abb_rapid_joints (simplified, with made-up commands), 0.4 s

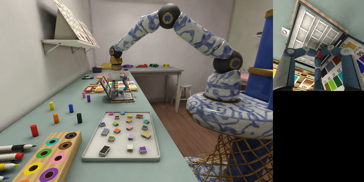R joints 2 50 -27 78 24 58 -40, 586 -181 29, 0 0 -100, 100 9 0, 15, tips 0 -15 131, 15 6 132, -15 6 132. Torso joints 449. Base. Camera 503 592 277, -4 -96 -29, -100 4 0
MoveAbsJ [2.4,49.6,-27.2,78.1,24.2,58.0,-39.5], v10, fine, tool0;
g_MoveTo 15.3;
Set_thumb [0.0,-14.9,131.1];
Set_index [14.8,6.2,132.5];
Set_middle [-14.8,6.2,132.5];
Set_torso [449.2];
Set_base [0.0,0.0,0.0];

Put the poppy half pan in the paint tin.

MoveAbsJ [2.3,49.6,-27.6,78.4,24.5,57.8,-39.9], v10, fine, tool0;
g_MoveTo 0.4;
Set_thumb [0.0,-14.7,131.0];
Set_index [9.7,5.5,129.7];
Set_middle [-9.7,5.5,129.7];
Set_base [-0.1,0.1,0.0];
